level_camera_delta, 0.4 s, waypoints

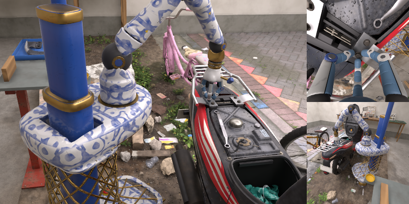R 280 654 1234, -1 100 0, -97 -1 -23, 20, tips 0 -18 147, 16 9 146, -15 9 147. Base. Camera 705, 1 49 87, 100 -3 0

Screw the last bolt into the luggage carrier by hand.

R500502500501500499488t500507499i494496498m507496498 B500500500
